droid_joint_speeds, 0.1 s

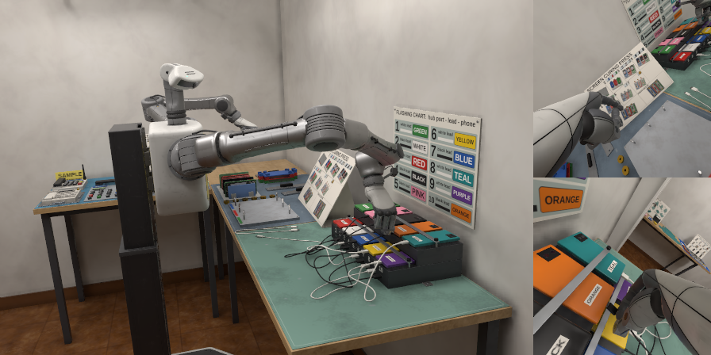R joints 93 59 -105 82 -94 88 -47, 632 -336 116, -2 12 -99, -5 -99 -12, 0, tips 19 45 123, 20 56 124, 7 49 68, -11 46 60. L joints 103 130 -98 131 -79 54 -173, 379 407 283, 0 0 -100, -97 23 0, 0, tips 27 -86 102, 31 -119 131, 6 -43 70, -10 -41 63. Torso joints 710. Base. Camera -5 -1508 633, 22 95 -24, 97 -24 -5

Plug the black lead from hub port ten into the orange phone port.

[0.01, 0.04, 0.00, 0.09, -0.01, 0.01, 0.05, 1.00, 0.000, 0.000, 0.000, 0.000, 0.000, 0.000, 0.000, 0.000, 0.000, 0.000, 0.000, 0.000, 0.00, 0.02, 0.01, 0.01, 0.01, 0.01, -0.01, 1.00, 0.000, 0.000, 0.000, 0.000, 0.000, 0.000, 0.000, 0.000, 0.000, 0.000, 0.000, 0.000, 0.000, 0.000, 0.000, 0.00]
